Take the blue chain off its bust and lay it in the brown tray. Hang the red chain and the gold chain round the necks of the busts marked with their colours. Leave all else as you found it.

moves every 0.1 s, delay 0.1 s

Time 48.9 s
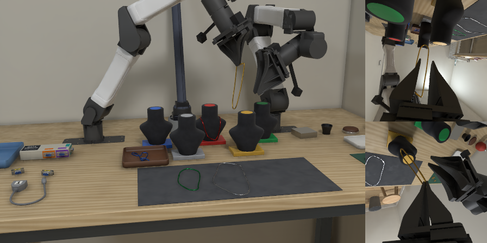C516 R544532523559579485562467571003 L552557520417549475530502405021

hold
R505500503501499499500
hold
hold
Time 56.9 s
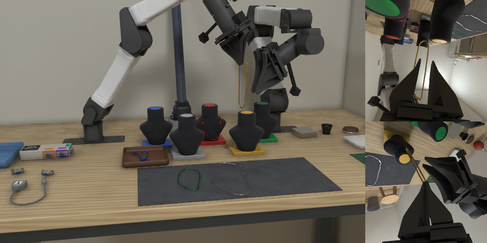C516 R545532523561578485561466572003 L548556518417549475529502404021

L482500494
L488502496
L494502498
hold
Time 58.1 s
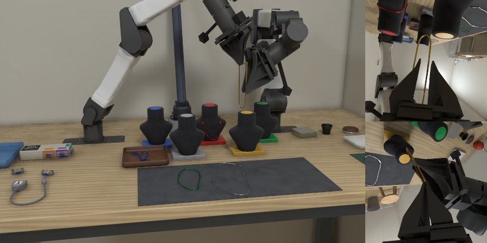C516 R545532523561578485561466572003 L543556516417549475529501404016

hold
hold
R502504501503501500500 L501502501501501498500
R500506499507504498500 L503502502502503495500
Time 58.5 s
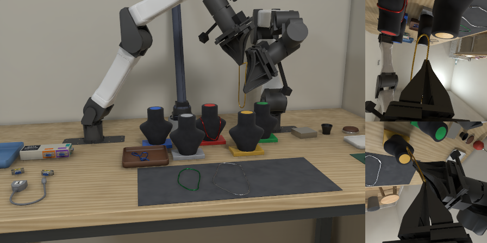C516 R545532523561578485562465571003 L543556517417550476529501404003

R497514500513508498500 L506503503502505491500
R492520498518513497500 L507503504502506488500
R491522497521515497500 L508505505503507485500
R490523498523516496500 L510507505503507484500
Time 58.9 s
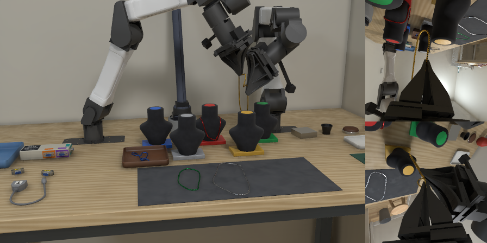C516 R544542522560580493571452552003 L546558519424562483522502403003

R491524497522515496500 L510508504503507485500
R491525495520513497500 L510509501503506486500
R495524490516511499500 L509508494502505488500
R498524483512508500500 L509507484500503491500
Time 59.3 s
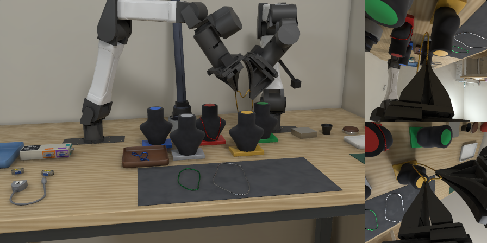C516 R541554520561579503576440524003 L549562519435576492515502401003

R501517477508504501500 L507505475
R503513471 L505503468
R505512470501500501500 L504503466499501500500
R507512471 L503506468
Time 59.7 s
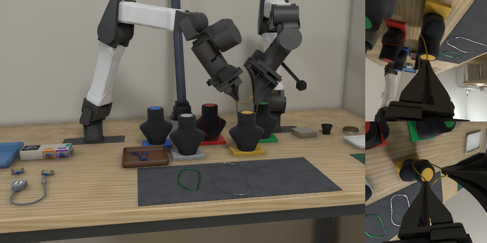C516 R542558510562579505577439518003 L551564509438578493514503401003

R507517477500499500500 L500513476
R505525485 L497521486500500500500
R502528492501499500500 L496526493501500500500
R501528496 L497526499
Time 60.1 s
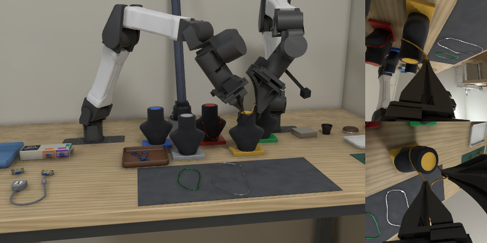C516 R543565503562578504577439518003 L550571503438578493514502401003

R500523498 L497519501
hold
hold
hold
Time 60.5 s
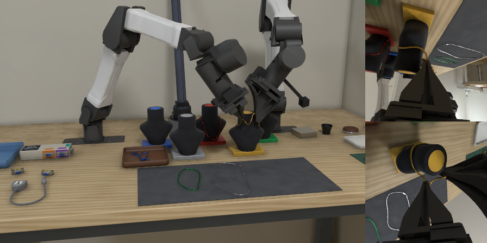C516 R543568503562579504577439518003 L550574503438578493514502401003

hold
R500509500501500501512 L500505502502500500512
hold
hold
L499504502
